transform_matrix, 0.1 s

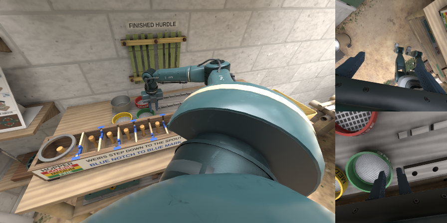R 424 -498 71, -1 -1 -100, -68 -74 1, 24. L 347 316 466, 0 0 -100, 0 -100 0, 110. Base. Head -59 42. Camera 72 -72 543, 38 -64 -67, -86 -51 0
right matrix: 0.737 -0.676 -0.010 0.424 -0.676 -0.737 -0.006 -0.498 -0.003 0.011 -1.000 0.071; gripper: 0.024
left matrix: 1.000 0.002 0.004 0.347 0.002 -1.000 0.003 0.316 0.004 -0.003 -1.000 0.466; gripper: 0.110
base: 0.000 0.000 0.000
head: -1.031 0.733

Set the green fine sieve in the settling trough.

right matrix: 0.740 -0.673 -0.006 0.423 -0.673 -0.740 -0.004 -0.499 -0.002 0.007 -1.000 0.059
